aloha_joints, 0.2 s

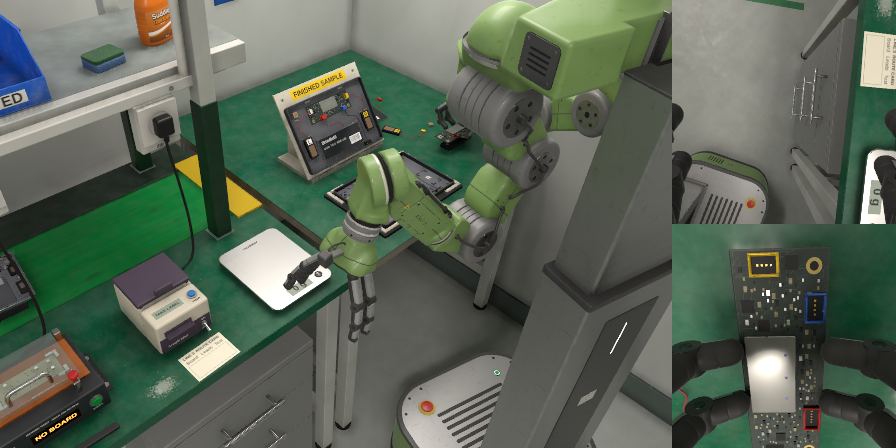R joints 3 25 23 52 137 125 -62, 610 -224 799, 0 0 -100, -96 -27 0, 44, tips 18 -31 133, 18 29 131, -18 30 130, -18 -30 131. L joints 94 -38 58 119 108 161 -145, 58 507 968, -3 38 -93, 93 34 11, 126, tips 18 74 147, 18 -74 147, -18 -74 147, -18 74 147. Torso joints 683. Base. Camera -542 844 1746, 65 -38 -65, -48 -88 3
[1.648, -0.656, 1.016, 2.076, 1.889, 2.817, -2.530, 1.00, 0.018, 0.074, 0.147, 0.018, -0.074, 0.147, -0.018, -0.074, 0.147, -0.018, 0.074, 0.147, 0.053, 0.444, 0.400, 0.907, 2.386, 2.173, -1.083, 0.35, 0.018, -0.031, 0.133, 0.018, 0.029, 0.131, -0.018, 0.030, 0.130, -0.018, -0.030, 0.131, 0.683, 0.000, 0.000, 0.000]

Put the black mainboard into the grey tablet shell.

[1.650, -0.655, 1.016, 2.075, 1.891, 2.817, -2.531, 1.00, 0.018, 0.074, 0.147, 0.018, -0.074, 0.147, -0.018, -0.074, 0.147, -0.018, 0.074, 0.147, 0.013, 0.397, 0.449, 0.951, 2.351, 2.229, -1.078, 0.23, 0.018, -0.028, 0.132, 0.018, 0.022, 0.128, -0.018, 0.022, 0.128, -0.018, -0.020, 0.127, 0.683, 0.000, 0.000, 0.000]
